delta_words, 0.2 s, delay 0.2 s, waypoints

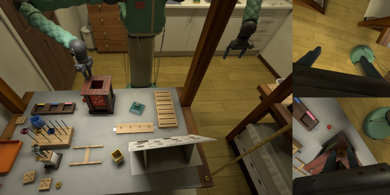R -356 699 739, 0 100 0, 36 0 93, 30. L 648 653 927, 0 100 0, -99 0 -13, 110. Base. Camera 937, 3 78 63, 100 -3 0

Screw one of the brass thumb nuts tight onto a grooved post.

R down 1 tipaway 0 open 7 L right 0 tipaway 0 B500500500
